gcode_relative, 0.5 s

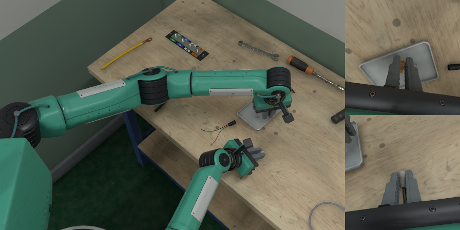R 743 308 18, 71 41 -57, 50 -87 0, 11. L 782 436 49, -3 11 -99, -99 -17 1, 9. Camera 565 -329 1225, -7 55 -83, 100 0 -8

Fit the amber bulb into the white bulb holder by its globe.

T1 G91 G1 X0.0 Y-0.1 Z0.0 A0.0 B0.0 C0.0 S0.4
T2 G91 G1 X2.0 Y-18.1 Z-0.1 A0.3 B-0.3 C20.9 S0.0
